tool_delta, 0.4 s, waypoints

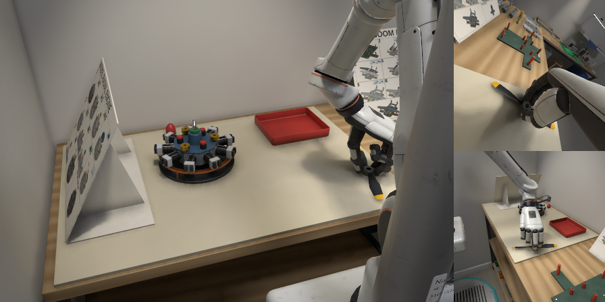R 360 597 899, -1 100 -1, 100 1 1, 21, tips 22 45 177, 33 88 178, 9 87 178, -14 57 91, -30 56 82. Base. Camera 628, -1 52 86, 100 2 0

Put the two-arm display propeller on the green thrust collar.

R504473462500500497484t501517495i499493498m499492497r500500494l501502495 B500500500
